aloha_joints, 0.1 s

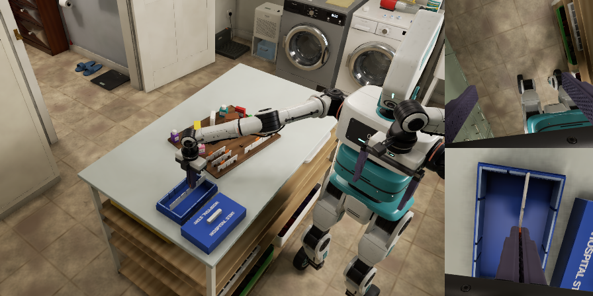R joints 95 10 124 43 60 71 123, 562 -507 84, 0 0 -100, -18 98 0, 2. L joints 154 22 -126 79 -34 100 -138, 412 156 483, 0 0 -100, 0 -100 0, 128. Torso joints 388. Base. Camera 1218 378 1259, -51 -55 -66, -74 67 1
[2.692, 0.389, -2.201, 1.376, -0.596, 1.752, -2.405, 1.00, 1.663, 0.170, 2.157, 0.757, 1.046, 1.244, 2.148, 0.02, 0.388, 0.000, 0.000, 0.000]

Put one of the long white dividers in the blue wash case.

[2.693, 0.390, -2.201, 1.377, -0.596, 1.752, -2.405, 1.00, 1.651, 0.172, 2.161, 0.751, 1.052, 1.236, 2.142, 0.00, 0.388, 0.000, 0.000, 0.000]
